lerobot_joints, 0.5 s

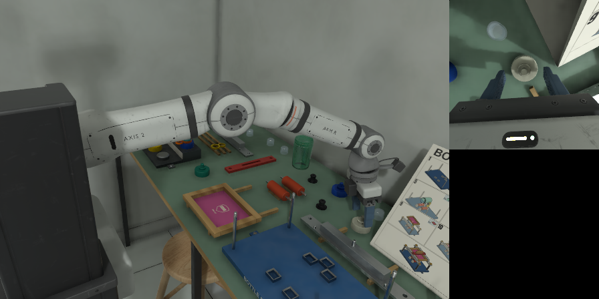R joints 107 73 39 -3 57 11, -179 -752 48, -9 -16 -98, -89 46 0, 66. Torso joints 527. Base. Camera -635 5 631, 75 -49 -45, -53 -85 3
{"j1.pos": 107.0, "j2.pos": 73.4, "j3.pos": 39.4, "j4.pos": -2.5, "j5.pos": 57.2, "j6.pos": 11.5, "grip.pos": 60, "t1.pos": 527.1, "forward.pos": 0.0, "left.pos": 0.0, "turn_left.pos": 0.0}

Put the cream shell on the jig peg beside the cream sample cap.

{"j1.pos": 107.0, "j2.pos": 77.5, "j3.pos": 35.8, "j4.pos": -2.5, "j5.pos": 56.8, "j6.pos": 11.5, "grip.pos": 43, "t1.pos": 527.2, "forward.pos": -0.2, "left.pos": 0.0, "turn_left.pos": 0.0}
